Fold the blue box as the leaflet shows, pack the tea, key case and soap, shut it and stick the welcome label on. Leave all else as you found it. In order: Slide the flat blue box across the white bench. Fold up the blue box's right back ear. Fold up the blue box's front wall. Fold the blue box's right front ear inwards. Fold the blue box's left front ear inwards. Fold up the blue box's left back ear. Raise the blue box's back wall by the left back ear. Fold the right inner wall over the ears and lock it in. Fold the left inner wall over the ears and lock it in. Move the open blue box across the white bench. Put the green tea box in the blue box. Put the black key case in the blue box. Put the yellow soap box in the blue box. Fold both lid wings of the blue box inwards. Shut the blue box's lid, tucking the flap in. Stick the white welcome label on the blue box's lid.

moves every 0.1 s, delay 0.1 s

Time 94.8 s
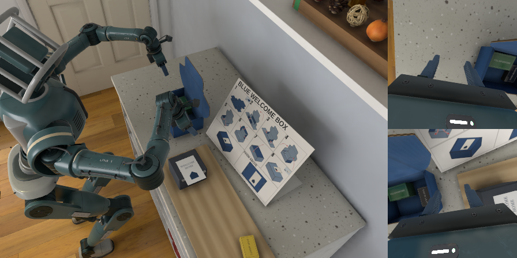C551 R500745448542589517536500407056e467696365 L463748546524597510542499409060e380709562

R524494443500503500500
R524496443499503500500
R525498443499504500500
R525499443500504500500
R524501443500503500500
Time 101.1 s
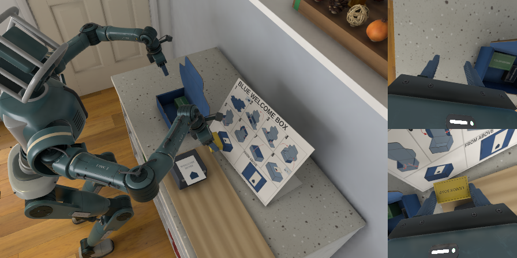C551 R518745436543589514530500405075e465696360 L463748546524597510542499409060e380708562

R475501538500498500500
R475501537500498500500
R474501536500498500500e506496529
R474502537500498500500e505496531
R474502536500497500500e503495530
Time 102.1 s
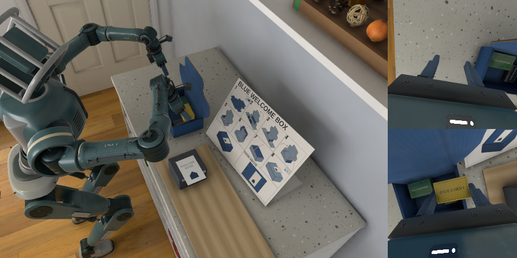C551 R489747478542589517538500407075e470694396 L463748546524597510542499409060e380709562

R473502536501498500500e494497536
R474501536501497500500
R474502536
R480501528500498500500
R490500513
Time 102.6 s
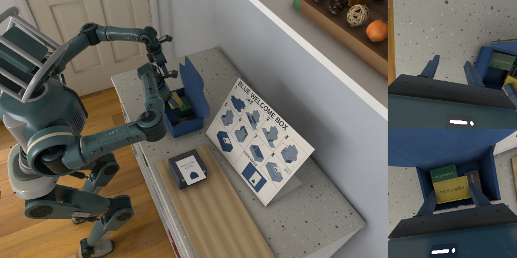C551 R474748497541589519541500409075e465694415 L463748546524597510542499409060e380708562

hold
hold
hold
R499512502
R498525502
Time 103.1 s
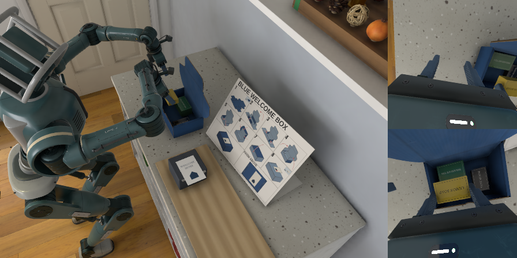C551 R473748499541589519542500409075e465695416 L463748546524597510542499409060e380708562

R498533502e500514505
R499533501e500514504
R499532500e500514503
R499531499
R500523500
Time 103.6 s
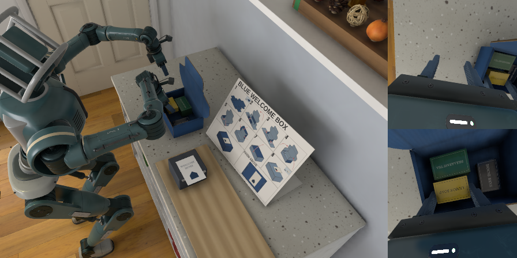C551 R473766500541589519542500409075e465703418 L463748546524597510542499409060e380708562

R500514500
R499506500
hold
hold
R500500500
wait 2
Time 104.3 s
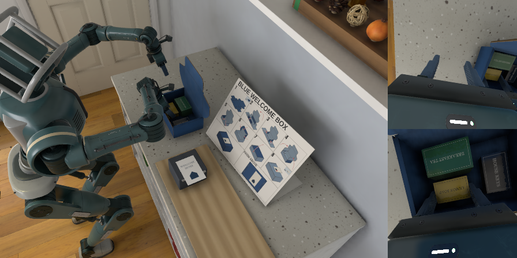C551 R473771500541589519542500409075e465705418 L463748546524597510542499409060e380708562

hold
R500500500500500500510 L499490500496487503500
R500497500500500500507 L498480499491474507500
R500480500 L498475498489470508500
R501462500 L497476498489470507500
R501453499 L497476498489469507500
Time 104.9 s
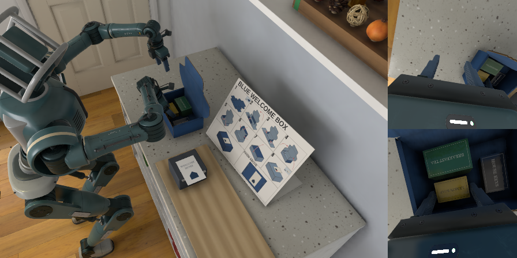C551 R473768500541589519542500409082e465704418 L462741546514599505567495426060e384705559

R503452496500498500500e501474491 L499477497489469508500e511484491
R512454487500490500500e505475475 L500478497489470508500e509481492
R522457477500482500500e509481457 L501479497489470507500e507482493
R528459469501477499500 L504481497488469505500e504485495
R529460467501474499500 L508484496488469504500e504490495
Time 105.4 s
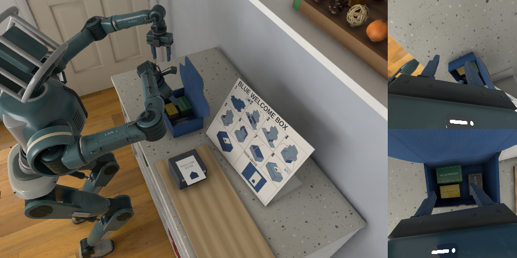C551 R479740492537589527558500419082e468690400 L462727544502599485598496482060e390695555

R530462466500474499500 L513491496488470502500
R531463466500474499500 L519498495488470500500
R533465466501472499500 L524503495487469498500
R534470465501470499500 L527504496488469496500
R538483466500469499500 L527505497489469494500
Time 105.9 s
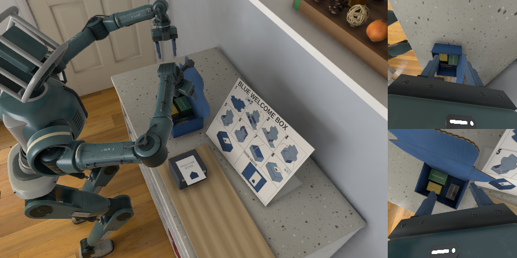C551 R494722476522588543588501453082e469690381 L470724542513594467594499534060e392696553

R541497470500469499500 L525504497490471493500
R541518478500470499500 L516503499493482495500
R537532485500473499500
R523525493500484499500
R508509498500495499500
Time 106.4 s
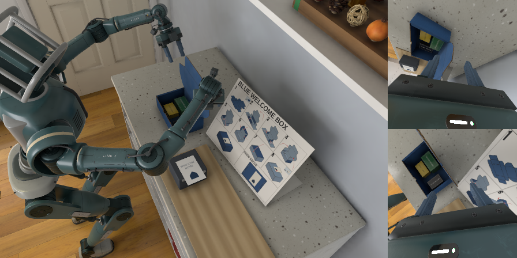C551 R515724462496587550600501507082e470698380 L480726541534586463573500568060e390700555

L499499500
hold
R500502502500500500460 L501502499500500500460
R498511506500500500460 L503510494500500500460
R497520511500500500460 L506520488500500500460
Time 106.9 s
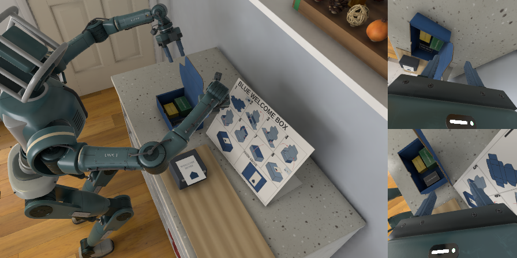C551 R517726462494587550599500512080e471699382 L480726541534586463574500568056e390700555

R497525514500500500460e501507505 L508524485500500500460
R496524513500500500460 L508522486500500500462
R497514508500500500460 L505513492
R498505502500501499460 L500505496
R491500498501505498465 L492501494501496498500
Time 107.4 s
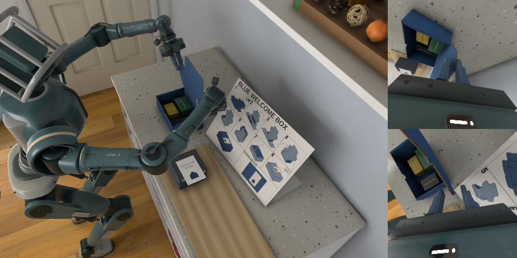C551 R515737468494587549599500511030e471703384 L484736535534586463574500568008e392705554

R483500496502510497500 L485501491502490497500
R480500497503517496500 L484502488502482496500
R481501499504522496500 L487502487501476495500
R484501500505526496500 L489503487501474495500
R485501501505526496500 L490503487500474495500
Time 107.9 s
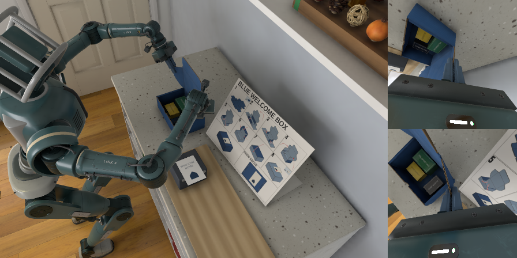C551 R507738466512585552599494487003e469703371 L478737530548584475554494584002e381706561

R485501503505526497500 L492503487499474495500
R486502505506526497500e500494502 L494504487498474495500
R487502506506526497500e502495507 L495504486498474494500e506497496
R487502507507526497500e504498515 L496504486498474494500e510498494
R488503508507526498500 L497504486497474493500e517501492
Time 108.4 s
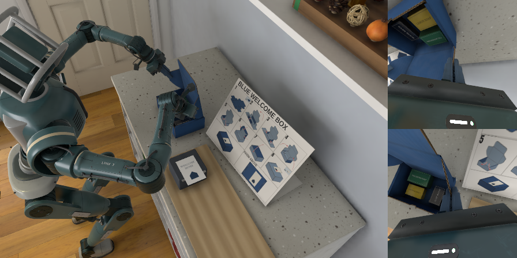C551 R500739467543578546580491440002e468701368 L474738523563577503506492599002e377705563

R489504509508525498500 L499505486496475493500
R490504509509525498500 L500505486496475492500
R490505509509523497500 L500506487496477491500
R490509505510516491500 L497510489500484486500
R489513501510507485500e501514509 L494514492504493482500e505511495
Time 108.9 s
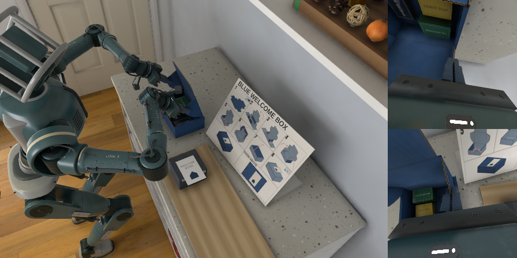C551 R494741471567568531542500409002e471704381 L473741516567568531458500591002e388707557

R491511499507501486500 L494512494505499485500e499514499
R494507500503499491500 L495508497504501491500e497513501
R497506500502498493500 L497507498504502494500e497508502
R497506499502497493500 L498507496504503493500e499500501
R497506499502497492500 L498507492504503493500e509472496
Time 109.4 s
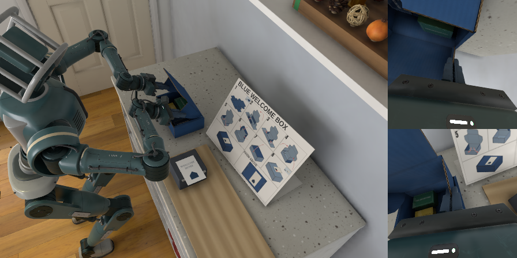C551 R491746470581548533536503407002e471710383 L470746514578548540453503588002e389714556

R497505500502498494500 L497506497504503494500e513448491
R497503501500498496500 L498503500e508459492
R498501502499498499500 L500502501e502483497
L501501501e500498499
hold
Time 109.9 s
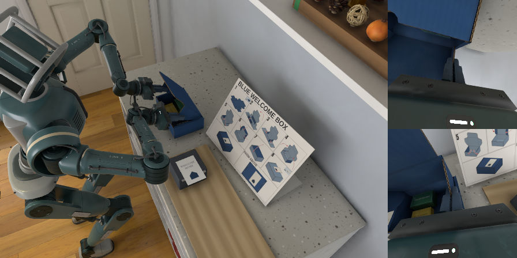C551 R489748469585539536538502408003e471713382 L468748514583539540456502590002e392698554

L501500500500500500540
L501500500500500500540
R500500502 L501500500500501500540
L501500500500501500540
L501500501500500500537
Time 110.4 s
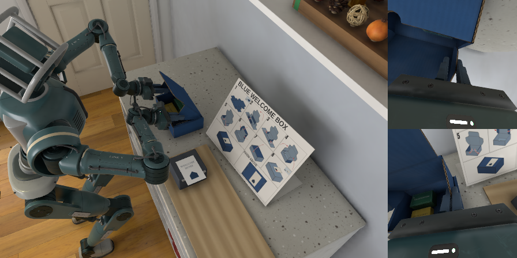C551 R489748470584540537539502408002e471713382 L469748513583539539456502590027e392699554

hold
hold
hold
hold
hold
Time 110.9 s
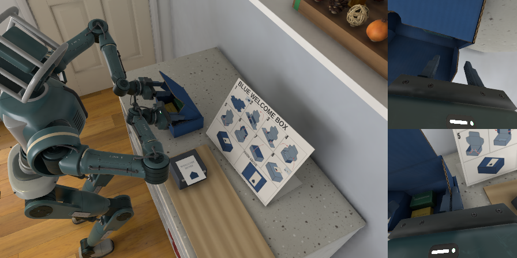C551 R489749470584540537539502408002e471713382 L469748514583539540456502590060e392699554

L497499499
L488495494
L479490489500499500500
L476489486e504493496
L475490491
L474493514500499500500
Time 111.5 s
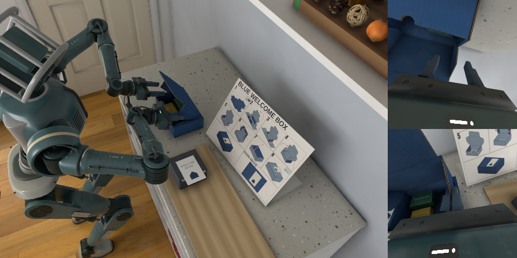C551 R489749470584540537539502408002e471712382 L460744509583539540456502590060e392697554

L475492533500501502500
L482480532500509509500e433478532
L489467520500518515500e426468522
L495460505500522518500
L499460494500523519500
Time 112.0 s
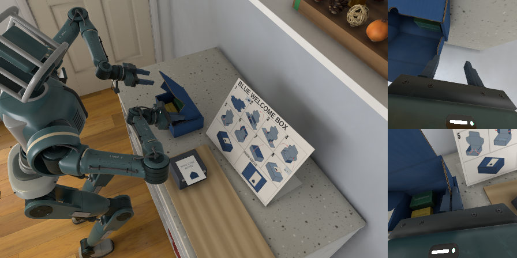C551 R489749470584540537539502408002e471713382 L450733520581552526472497596060e360685565

L505463483501524520500
L509467475503525520500
L515473468505525520500
L520479464507525520500
L527483466510526519500
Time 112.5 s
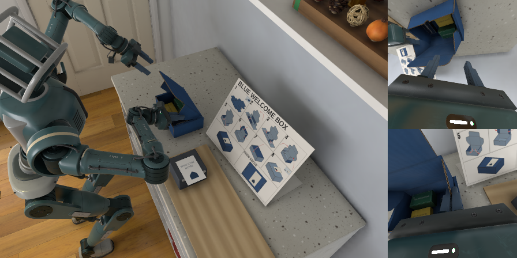C551 R489749470584540537539502408002e471713382 L455714508562578496519490598060e367671558

L532484471511526517500
L537486477513525516500
L540487482514525515500
L539491486515526514500
L535497490515525513500
